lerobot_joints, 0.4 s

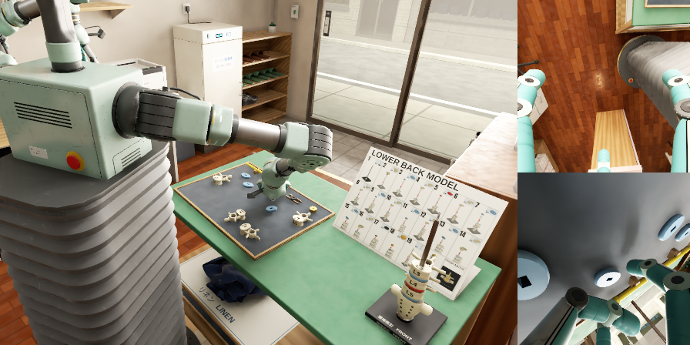R joints 66 61 -112 99 22 -29 82, 524 -340 24, 60 18 -78, 74 23 63, 55, tips 0 28 102, 34 19 147, -34 20 146. L joints 113 61 -75 122 -119 146 -79, 344 294 454, 0 0 -100, 0 -100 0, 142, tips 0 82 147, 71 -41 147, -71 -41 147. Torso joints 443. Base. Camera -592 -663 778, 82 28 -49, 34 -94 3
{"right_j1.pos": 66.1, "right_j2.pos": 60.6, "right_j3.pos": -112.3, "right_j4.pos": 98.8, "right_j5.pos": 22.4, "right_j6.pos": -29.0, "right_j7.pos": 82.2, "right_grip.pos": 39, "right_thumb_x.pos": 0.0, "right_thumb_y.pos": 28.2, "right_thumb_z.pos": 102.3, "right_index_x.pos": 34.3, "right_index_y.pos": 19.4, "right_index_z.pos": 147.0, "right_middle_x.pos": -34.1, "right_middle_y.pos": 19.9, "right_middle_z.pos": 146.4, "left_j1.pos": 112.8, "left_j2.pos": 60.7, "left_j3.pos": -75.3, "left_j4.pos": 122.4, "left_j5.pos": -118.7, "left_j6.pos": 145.9, "left_j7.pos": -79.4, "left_grip.pos": 100, "left_thumb_x.pos": 0.0, "left_thumb_y.pos": 82.0, "left_thumb_z.pos": 146.6, "left_index_x.pos": 71.1, "left_index_y.pos": -41.1, "left_index_z.pos": 146.5, "left_middle_x.pos": -71.1, "left_middle_y.pos": -41.0, "left_middle_z.pos": 146.5, "t1.pos": 443.0, "forward.pos": 0.0, "left.pos": 0.0, "turn_left.pos": 0.0}

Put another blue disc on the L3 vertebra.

{"right_j1.pos": 64.2, "right_j2.pos": 60.2, "right_j3.pos": -111.2, "right_j4.pos": 97.2, "right_j5.pos": 20.2, "right_j6.pos": -27.1, "right_j7.pos": 82.1, "right_grip.pos": 39, "right_thumb_x.pos": 0.0, "right_thumb_y.pos": 27.7, "right_thumb_z.pos": 101.6, "right_index_x.pos": 35.0, "right_index_y.pos": 19.4, "right_index_z.pos": 147.1, "right_middle_x.pos": -34.8, "right_middle_y.pos": 19.2, "right_middle_z.pos": 146.9, "left_j1.pos": 112.9, "left_j2.pos": 60.7, "left_j3.pos": -75.3, "left_j4.pos": 122.4, "left_j5.pos": -118.7, "left_j6.pos": 145.9, "left_j7.pos": -79.3, "left_grip.pos": 100, "left_thumb_x.pos": 0.0, "left_thumb_y.pos": 82.0, "left_thumb_z.pos": 146.6, "left_index_x.pos": 71.1, "left_index_y.pos": -41.1, "left_index_z.pos": 146.5, "left_middle_x.pos": -71.1, "left_middle_y.pos": -41.0, "left_middle_z.pos": 146.5, "t1.pos": 443.0, "forward.pos": 0.0, "left.pos": -0.1, "turn_left.pos": 0.0}
